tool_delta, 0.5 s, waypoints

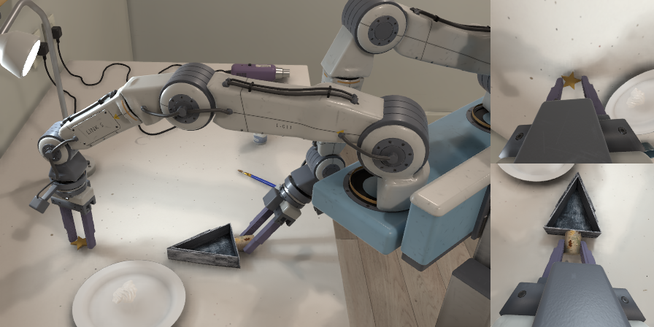R 16 804 870, -63 77 -13, -21 0 98, 30. L -338 798 866, 0 100 0, 92 0 -39, 37. Camera 824, 1 57 82, 100 -1 0

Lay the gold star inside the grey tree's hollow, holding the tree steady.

R499500500500500500490 L536598453500500477496
